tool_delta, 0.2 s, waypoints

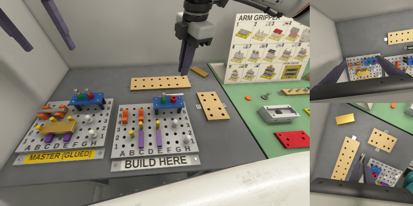R 108 261 369, 1 100 1, 33 1 -94, 14. L -332 166 364, 0 100 0, 100 0 7, 121. Base. Head -12 51. Camera 1254, 0 78 63, 100 0 0

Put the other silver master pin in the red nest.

R465540495499499500486 L500501500500501500500 B500500500 E499499
